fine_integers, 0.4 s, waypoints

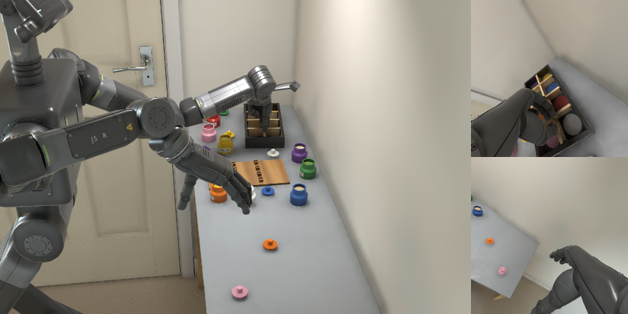R 382 -329 338, 0 0 -100, 100 0 0, 96, tips 15 -12 123, 21 106 124, 4 106 125, -13 107 122, -28 104 102. L 575 459 56, 1 -8 -100, -6 -99 8, 12, tips 15 -33 124, 23 -59 124, 6 -60 124, -10 -40 66, -21 -39 59. Base. Camera 360 -1267 1030, 6 84 -53, 100 -7 -1
38194,-32856,33846,-22196,-22199,-19,9600,1494,-1202,12307,2112,10563,12424,395,10632,12533,-1255,10667,12163,-2815,10435,10223,57525,45921,5620,30577,-932,163,1168,1474,-3271,12396,2345,-5907,12417,639,-5972,12448,-1029,-4030,6569,-2139,-3946,5894,0,0,0

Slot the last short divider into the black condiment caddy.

38361,-32744,33835,-22196,-22198,7,9600,1492,-1200,12307,2113,10562,12425,393,10631,12533,-1256,10666,12164,-2816,10434,10224,57310,46000,7611,30504,-1141,10,2298,1467,-2790,12397,2431,-6932,12612,593,-6731,12546,-1039,-4056,6547,-2104,-3951,5906,-3,-13,-1
